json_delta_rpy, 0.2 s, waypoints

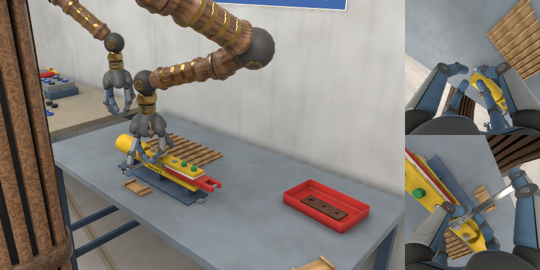R 401 81 130, 0 1 -100, -21 98 1, 12, tips 0 -15 178, 116 -6 177, 0 17 178, -129 0 171. L 513 423 208, 0 0 -100, 100 2 0, 34, tips 0 27 179, 27 0 179, 0 -27 179, -26 0 179. Base. Camera -339 -927 735, 65 65 -38, 71 -71 0

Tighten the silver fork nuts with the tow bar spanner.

{"right": {"position": {"x": -1.3, "y": 13.3, "z": 0.4}, "rotation": {"roll": 0.5, "pitch": 0.0, "yaw": -9.0}, "grip": 0.00, "thumb": {"thumb_x": 1.0, "thumb_y": 21.0, "thumb_z": -13.3}, "index": {"index_x": 0.1, "index_y": 6.1, "index_z": 0.6}, "middle": {"middle_x": 0.3, "middle_y": -31.9, "middle_z": -22.0}, "ring": {"ring_x": -0.2, "ring_y": 0.0, "ring_z": 0.2}}, "left": {"position": {"x": 0.0, "y": -0.4, "z": 0.1}, "thumb": {"thumb_x": 0.0, "thumb_y": 0.6, "thumb_z": -0.3}, "index": {"index_x": -0.1, "index_y": 0.1, "index_z": 0.0}, "middle": {"middle_x": -0.1, "middle_y": 0.1, "middle_z": 0.0}, "ring": {"ring_x": -0.4, "ring_y": -0.3, "ring_z": 0.0}}, "base": {"forward": 0.0, "left": -0.3, "turn_left": 0.0}}
